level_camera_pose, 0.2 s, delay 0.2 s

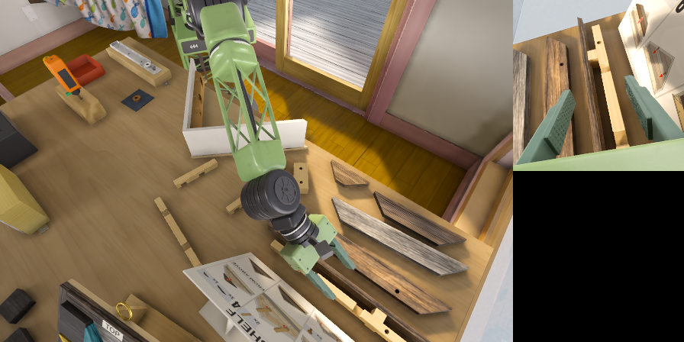R 147 624 139, 60 62 -51, -65 0 -76, 67. Base. Camera 703, -4 83 56, 100 5 0
R537656285560562449435500424067 B500500500

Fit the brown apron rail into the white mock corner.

R539662284559562449435500424063
